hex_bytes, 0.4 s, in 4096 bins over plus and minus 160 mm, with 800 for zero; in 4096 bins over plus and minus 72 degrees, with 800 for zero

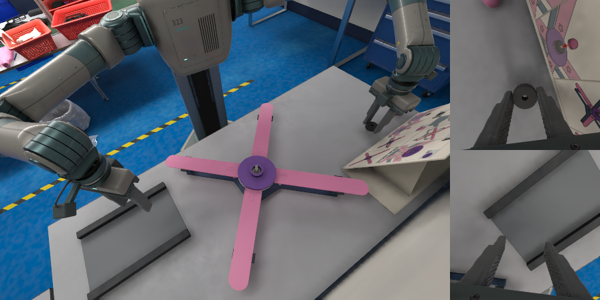R -302 503 198, 0 100 0, -98 0 22, 64. L 469 639 511, 0 100 0, 36 0 -93, 39. Base. Camera 680, -10 82 57, 99 12 0

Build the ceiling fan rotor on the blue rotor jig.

7FB7FF7FC80080080080646381A4B0800800800C64800800800
